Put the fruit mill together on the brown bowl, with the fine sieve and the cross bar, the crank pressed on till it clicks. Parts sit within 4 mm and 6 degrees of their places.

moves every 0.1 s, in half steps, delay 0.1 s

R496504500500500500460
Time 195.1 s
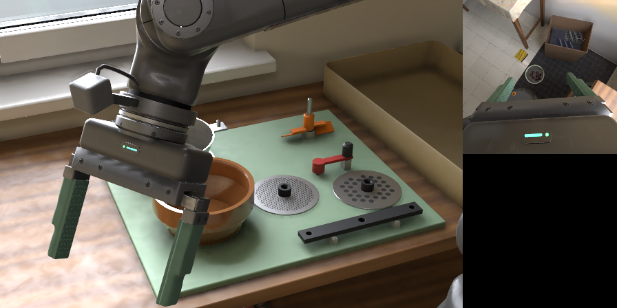C532 R471609374473584453413499550110e568520406

R496504507500502500460
R497508520498504499460
R498514541497510498500
R500520566498516496460
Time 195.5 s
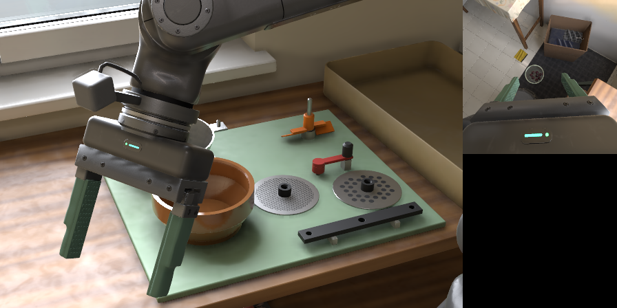C532 R472610379471584453415501553070e569520407

R501526587498520496476
R499532605496524495500
R502536616494526494500
R502534619494528494500
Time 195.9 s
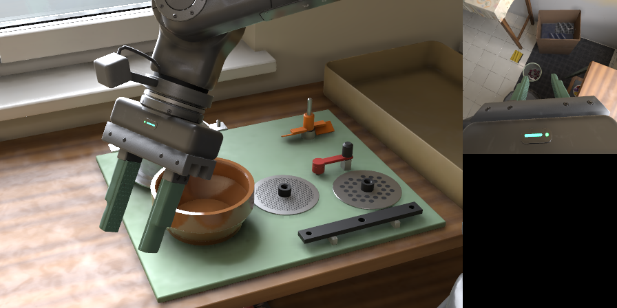C532 R473617405465583456428506569046e567520408

R501534620496528495500
R501536620497528493500
R501536620497528493500
R501536620496528495500
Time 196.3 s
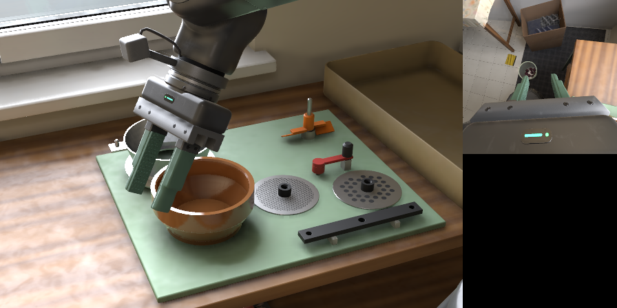C532 R474623428460583460442511581046e560521413

R501536620496528495500
R501534620496528495500
R501534620494528494500
R501536620494528494500
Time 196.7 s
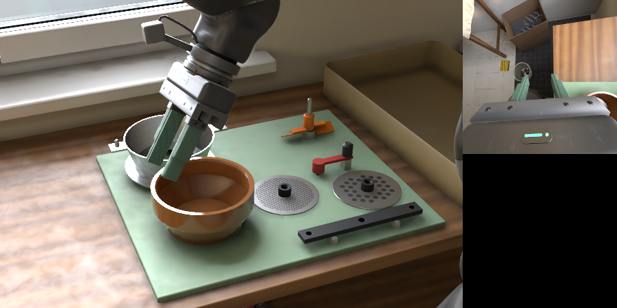C532 R475630455455582465461517590046e551524424

R500536622497528493500
R502536623497528493500
R503536621496528495500
R503536621496528495500
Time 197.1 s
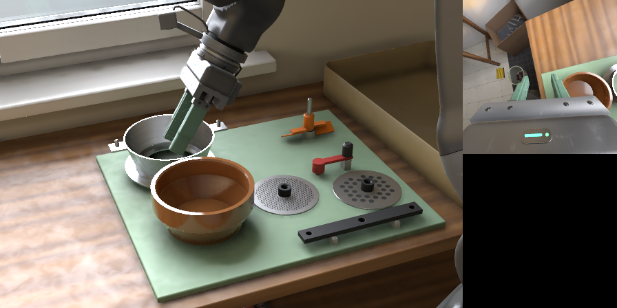C532 R476638482452583472482522596046e543530439

R501534620496528495500
R501534620494528494500
R503536621494528494500
R503536621496530495500
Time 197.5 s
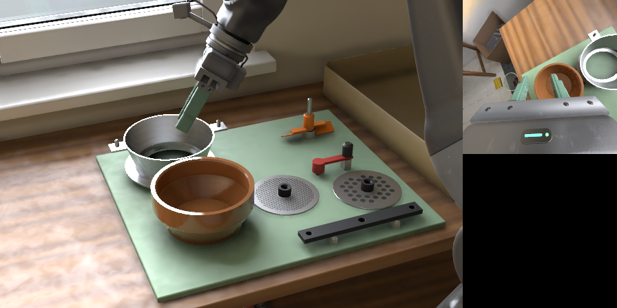C532 R477645509450584478503527596046e538539456

R503536621496530495500
R504534620496528495500
R504536620496528495500
R503536621496528495500
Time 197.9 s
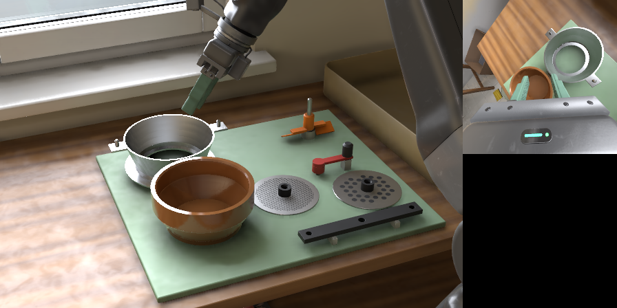C532 R479652535449585486525530592046e535550472

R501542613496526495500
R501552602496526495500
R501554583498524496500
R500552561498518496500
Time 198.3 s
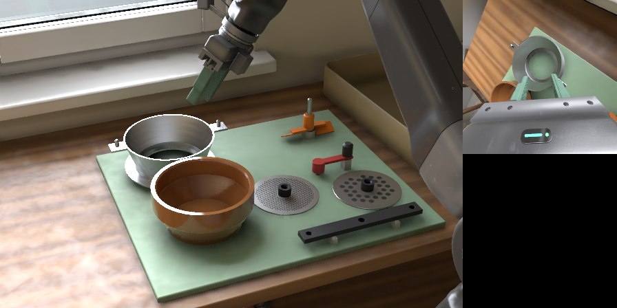C532 R480662558450586492543533584046e533565485

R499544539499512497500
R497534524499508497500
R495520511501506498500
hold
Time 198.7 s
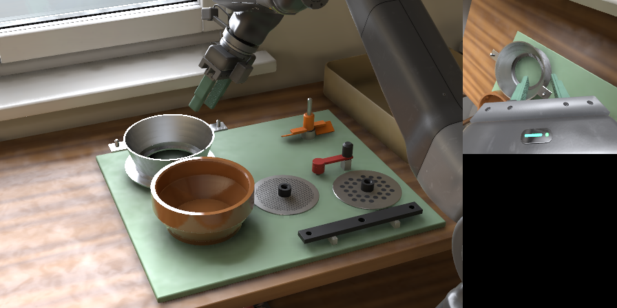C532 R480669564451587495549533581046e532572490

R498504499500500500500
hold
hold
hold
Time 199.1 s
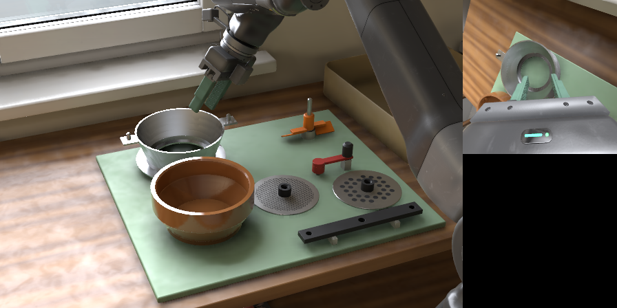C532 R481669564451587495549533581046e532572490

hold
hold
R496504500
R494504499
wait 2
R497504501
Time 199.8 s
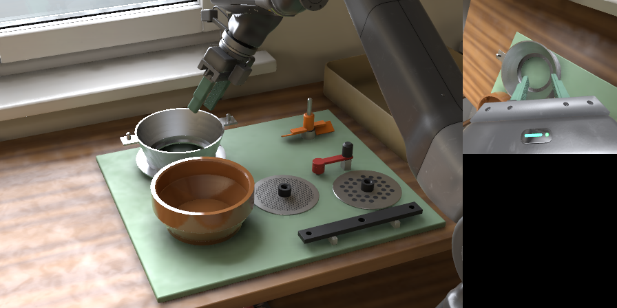C532 R480669564451587495549533581046e532572490

hold
R501504506
R508504517
R513512529
R512528538
R501542533
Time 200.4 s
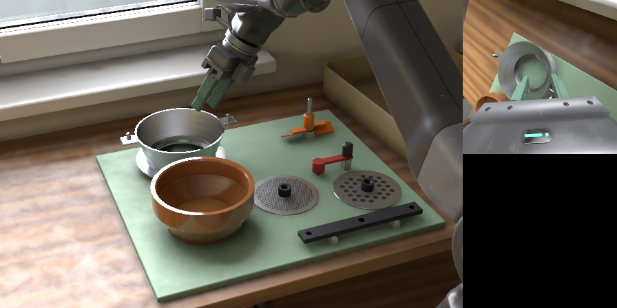C532 R482671569451587495549533581046e533577493

R483552516
R474546500500500500469
R479534496
R488520500
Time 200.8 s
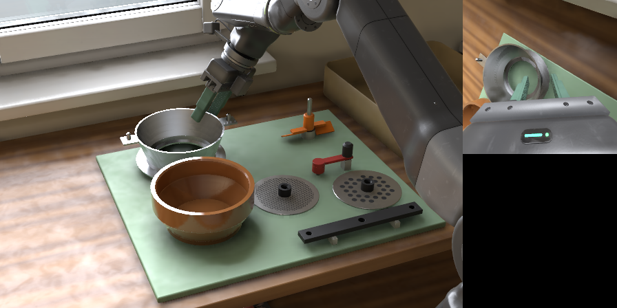C532 R479681571451587494549533581046e530585496

hold
R496504500
R496502500500500500485
hold
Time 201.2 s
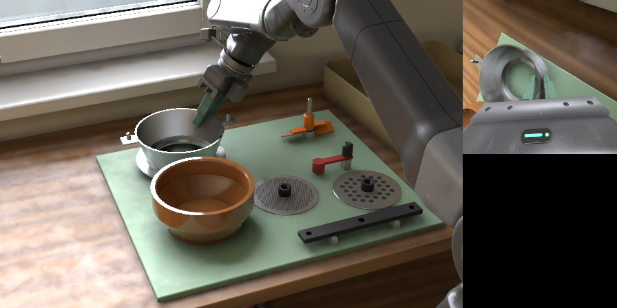C532 R479682571451587495549533581005e530586496

hold
hold
R497492501
R497476501
R498452499
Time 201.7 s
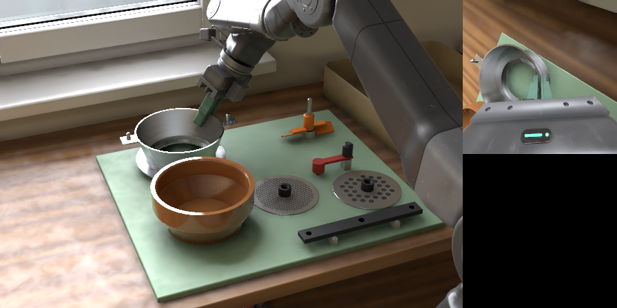C532 R479681572451587495549532581004e530584496

R498434499500502500500
R499416497
R501410487497504501500
R509420463497504501500
